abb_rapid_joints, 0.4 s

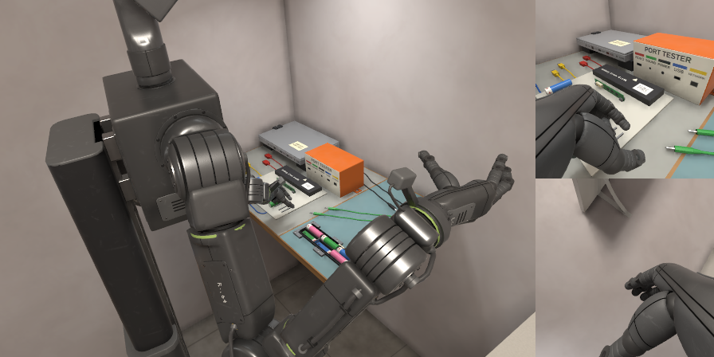R joints -5 20 55 137 82 -65 73, 394 -366 502, 61 78 13, 79 -60 -9, 81, tips 13 -10 103, 18 89 104, 3 90 105, -11 90 102, -24 88 86. L joints -25 19 -20 115 -42 -66 126, 375 247 68, 59 -14 -79, -26 -96 -3, 16, tips 13 -19 105, 13 -59 105, 6 -37 62, -8 -34 55, -18 -32 50. Torso joints 866. Base. Camera -10 -726 805, 27 81 -52, 92 -38 -12
T_ROB_R: MoveAbsJ [-4.7,19.9,55.1,136.5,81.9,-65.3,72.8], vmax, fine, tool0;
T_ROB_R: g_MoveTo 80.6;
T_ROB_R: Set_thumb [12.5,-10.3,103.3];
T_ROB_R: Set_index [17.8,89.0,104.3];
T_ROB_R: Set_middle [3.3,89.6,105.3];
T_ROB_R: Set_ring [-10.6,89.9,102.2];
T_ROB_R: Set_little [-23.6,87.9,85.8];
T_ROB_L: MoveAbsJ [-24.5,18.9,-19.6,115.4,-41.7,-65.5,125.9], vmax, fine, tool0;
T_ROB_L: g_MoveTo 16.5;
T_ROB_L: Set_thumb [12.9,-19.0,104.9];
T_ROB_L: Set_index [12.8,-59.3,105.5];
T_ROB_L: Set_middle [5.7,-36.8,62.0];
T_ROB_L: Set_ring [-8.1,-33.6,55.4];
T_ROB_L: Set_little [-18.2,-32.5,50.4];
Set_torso [866.3];
Set_base [0.0,0.0,0.0];

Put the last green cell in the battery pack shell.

T_ROB_R: MoveAbsJ [-4.7,20.0,55.1,136.5,81.8,-65.3,72.9], vmax, fine, tool0;
T_ROB_L: MoveAbsJ [-24.1,13.4,-10.0,110.4,-43.9,-69.4,134.5], vmax, fine, tool0;
T_ROB_L: Set_thumb [12.9,-19.6,104.9];
T_ROB_L: Set_index [12.8,-59.9,106.0];
T_ROB_L: Set_middle [5.7,-36.9,61.5];
T_ROB_L: Set_ring [-8.2,-33.7,55.4];
T_ROB_L: Set_little [-18.0,-32.4,50.4];
Set_base [0.1,0.0,0.0];
